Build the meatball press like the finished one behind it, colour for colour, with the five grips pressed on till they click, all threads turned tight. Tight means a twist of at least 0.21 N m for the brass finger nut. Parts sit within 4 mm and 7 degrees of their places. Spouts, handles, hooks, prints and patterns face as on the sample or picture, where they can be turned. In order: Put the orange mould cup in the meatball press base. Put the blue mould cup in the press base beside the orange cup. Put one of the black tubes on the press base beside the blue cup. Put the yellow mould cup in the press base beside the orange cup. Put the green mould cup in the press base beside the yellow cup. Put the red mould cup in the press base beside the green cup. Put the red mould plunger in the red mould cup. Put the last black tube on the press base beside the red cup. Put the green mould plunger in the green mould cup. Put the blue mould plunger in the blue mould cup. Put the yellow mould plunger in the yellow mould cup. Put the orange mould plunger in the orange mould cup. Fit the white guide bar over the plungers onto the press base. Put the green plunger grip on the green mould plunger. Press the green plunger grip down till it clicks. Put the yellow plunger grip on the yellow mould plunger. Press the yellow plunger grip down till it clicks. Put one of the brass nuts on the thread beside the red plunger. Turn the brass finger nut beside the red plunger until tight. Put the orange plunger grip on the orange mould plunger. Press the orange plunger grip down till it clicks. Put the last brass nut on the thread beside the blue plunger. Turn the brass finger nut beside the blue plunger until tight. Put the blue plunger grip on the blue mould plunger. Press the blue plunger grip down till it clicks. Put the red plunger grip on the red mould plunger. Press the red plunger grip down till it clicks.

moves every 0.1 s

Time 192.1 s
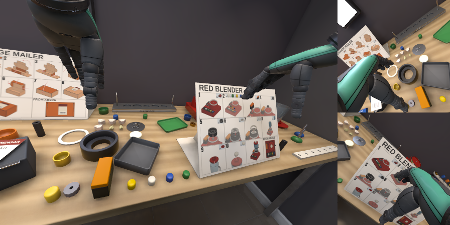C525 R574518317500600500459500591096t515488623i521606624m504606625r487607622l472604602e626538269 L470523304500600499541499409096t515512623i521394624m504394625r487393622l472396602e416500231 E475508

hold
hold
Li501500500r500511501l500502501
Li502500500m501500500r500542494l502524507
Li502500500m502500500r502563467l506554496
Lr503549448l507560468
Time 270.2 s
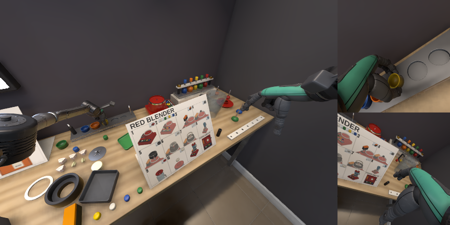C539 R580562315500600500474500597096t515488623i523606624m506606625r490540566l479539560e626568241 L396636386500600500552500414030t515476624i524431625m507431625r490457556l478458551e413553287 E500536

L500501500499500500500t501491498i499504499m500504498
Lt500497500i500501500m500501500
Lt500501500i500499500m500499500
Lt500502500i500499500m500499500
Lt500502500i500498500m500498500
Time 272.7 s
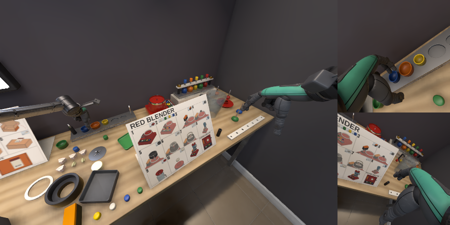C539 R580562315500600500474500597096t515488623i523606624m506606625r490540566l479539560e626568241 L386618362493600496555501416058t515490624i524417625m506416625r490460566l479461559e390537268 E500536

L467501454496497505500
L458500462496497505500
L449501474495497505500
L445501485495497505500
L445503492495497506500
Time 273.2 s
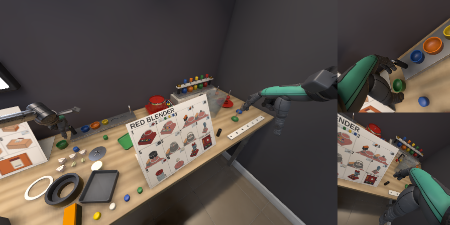C539 R580562315500600500474500597096t515488623i523606624m506606625r490540566l479539560e626568241 L362619348485598488559500419058t515490624i524417625m506416625r490460566l479461559e382538254 E500536

L449506494496497506500
L468513496
L486519498
L498515499
hold
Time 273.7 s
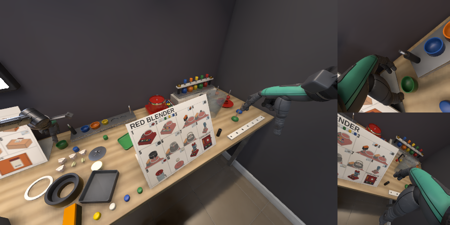C539 R580562315500600500474500597096t515488623i523606624m506606625r490540566l479539560e626568241 L351625346481597485560500420058t515490624i523417625m506416625r490460566l479461559e384541257 E500536

hold
hold
L499510498
L498521496
L497528496
L498527497
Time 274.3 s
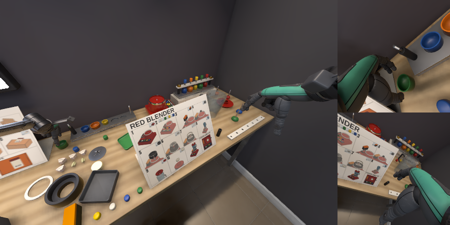C539 R580562315500600500474500597096t515488623i523606624m506606625r490540566l479539560e626568241 L350631345481597485560500420058t515490624i523416625m506416625r490460566l479461559e384543258 E500536

L499525498
L500521499
L500513500
hold
hold
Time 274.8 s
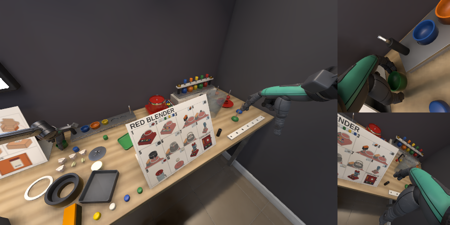C539 R580562315500600500474500597096t515488623i523606624m506606625r490540566l479539560e626568241 L350640344481597485560500420058t515490624i523417625m506416625r490460566l479461559e386546261 E500536

Lt500497500i500503500m500502501
Lt500491500i500509500m500508501
Lt500497500i500504500m500505500
Lt500495499i500502500r500500499
Lt501491499i500504500m500503499r500500497l500500497
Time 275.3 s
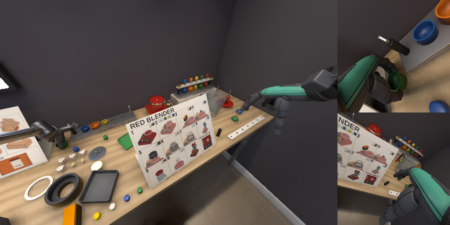C539 R580562315500600500474500597096t515488623i523606624m506606625r490540566l479539560e626568241 L350640344481597486560500420047t515484624i524422625m506422625r490460566l479461559e386546261 E500536

Lt501488499i500506500m500505499
L500498500r500500497l501500497
L500493500t500489499i499507499m500506499r500500497l501499498
L500486500i499508499r500500497l501499498
L500478499r500500497l500500498
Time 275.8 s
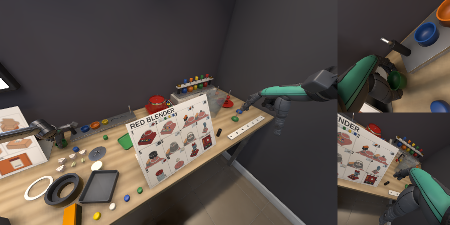C539 R580562315500600500474500597096t515488623i523606624m506606625r490540566l479539560e626568241 L350639344481597486560500420043t515482625i524423626m506423625r490460561l479460555e386545260 E500536

L500473499t501488498i499507499r500500497l500500498
L500472500
L500477500r500499498l500499498
L500486500
hold
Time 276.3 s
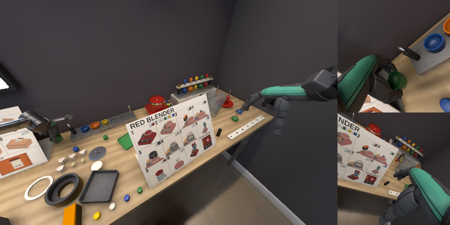C539 R580562315500600500474500597096t515488623i523606624m506606625r490540566l479539560e626568241 L350626344481597486560500420043t515482625i524424626m506424625r491459557l479459552e383542255 E500536

Lr499499499l500499499
hold
hold
L507492505500502500500r500498499
L515483512500504500500
L524472520500507500500
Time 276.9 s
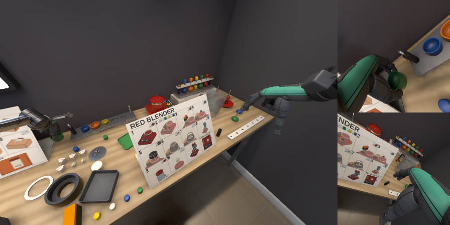C539 R580562315500600500474500597096t515488623i523606624m506606625r490540566l479539560e626568241 L353623346481597486558500419043t515482625i524424626m506424625r490457556l478458551e383541255 E500536

L530466524500509500500
L534463528500510500500e505488510
L536465529500511500500e507488515
L539474532500512500500e511489521
L542486534500513500500e514495524
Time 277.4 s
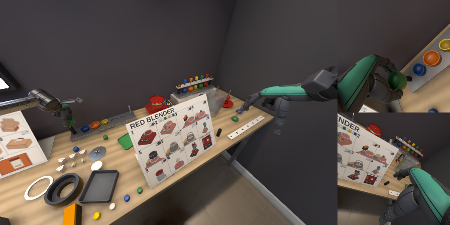C539 R580562315500600500474500597096t515488623i523606624m506606625r490540566l479539560e626568241 L369608360478597490543500410043t515482625i524424626m506424625r490457556l478458551e386536261 E500536

L545494537500514499500
L545500537500514499500
L544506536500514499500
L543513535501513500500
L539524532501512500500
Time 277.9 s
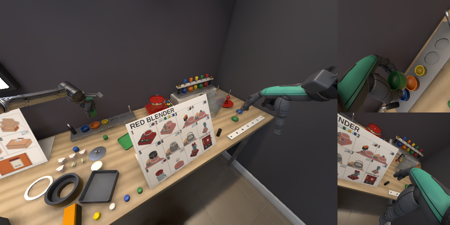C539 R580562315500600500474500597096t515488623i523606624m506606625r490540566l479539560e626568241 L389608377478597494523499403043t515482625i524424626m506424625r490457556l478458551e397538276 E500536

L535534529501510500500
L531539526500510499500
L529537524501509499500
L523530519501507500500
L516521514501505500500
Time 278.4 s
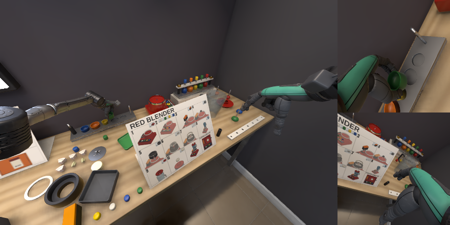C539 R580562315501600500474500597096t515488623i523606624m506606625r490540566l479539560e626568241 L407626391478598498505499400043t515482625i524424626m506424625r490457556l478458551e414549288 E500536

L508511507
hold
hold
Lt502488498
hold
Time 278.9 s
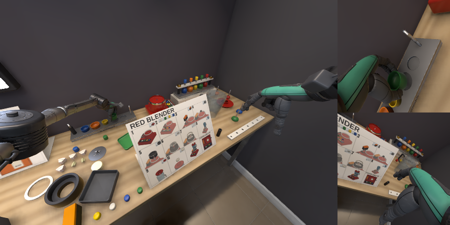C539 R580562315500600500474500597096t515488623i523606624m506606625r490540566l479539560e626568241 L409629393478598499502500400043t515482625i524424626m506424625r490457556l478458551e418552290 E500536

hold
L500504502
L501509502
L501512501499501500500
L501510500
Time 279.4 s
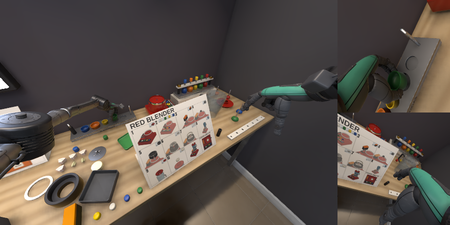C539 R580562315500600500474500597096t515488623i523606624m506606625r490540566l479539560e626568241 L409631394478598499502499400043t515482625i524423626m506424625r490457556l478458551e421555291 E500536

L500505500500500500500
hold
hold
hold
L500500500
hold
